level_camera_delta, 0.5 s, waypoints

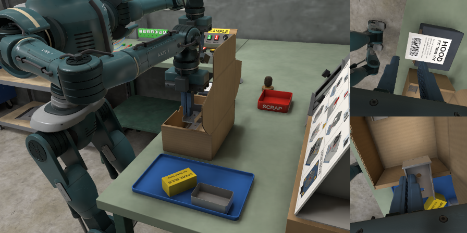R 15 411 817, 0 100 -1, 91 0 -42, 1. L 58 337 1168, 0 100 0, 91 0 -41, 30. Base. Camera 549, -2 46 89, 100 5 0

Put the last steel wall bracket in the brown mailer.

R534515545500500499499 L500501500500501500500 B500500500
